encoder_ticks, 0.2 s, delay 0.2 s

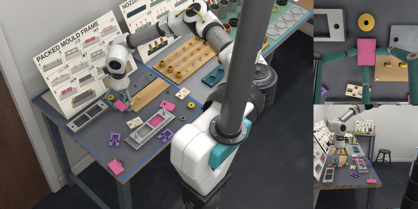R joints 83 32 -120 68 -83 56 -24, 581 -184 811, 0 0 -100, -49 -87 0, 40, tips 0 -26 199, 24 15 199, -21 13 199. Torso joints 467. Base. Camera -283 517 2182, 43 -46 -78, -73 -69 1
2995,2410,678,2826,1106,2690,1770,40,0,-26,199,24,15,199,-21,13,199,467,0,0,2048

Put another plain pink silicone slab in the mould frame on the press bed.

3023,2433,677,2892,1094,2718,1670,25,0,-19,197,16,6,197,-16,9,197,467,0,0,2048
